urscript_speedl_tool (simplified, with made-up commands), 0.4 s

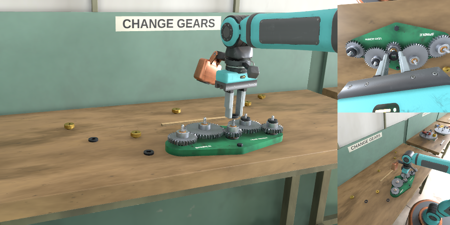R 189 316 1006, 0 100 0, -86 0 -51, 27. Base. Camera 408, 1 30 95, 100 -2 0

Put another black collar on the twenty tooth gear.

speedl(in_tool([0.003, -0.002, 0.029, 0.00, 0.00, 0.00]), a=5)
rq_move(254)
set_base([0.000, 0.000, 0.000])
